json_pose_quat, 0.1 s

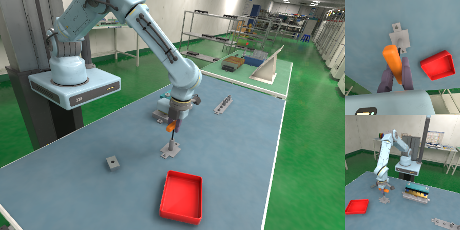R 668 -11 110, -1 0 -100, 100 1 -1, 17. Base. Camera 901 -495 486, -40 76 -52, 84 53 13
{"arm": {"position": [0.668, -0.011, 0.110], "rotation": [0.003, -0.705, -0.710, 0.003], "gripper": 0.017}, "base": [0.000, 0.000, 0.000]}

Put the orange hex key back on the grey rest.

{"arm": {"position": [0.668, -0.011, 0.104], "rotation": [0.002, -0.704, -0.710, 0.004], "gripper": 0.000}}
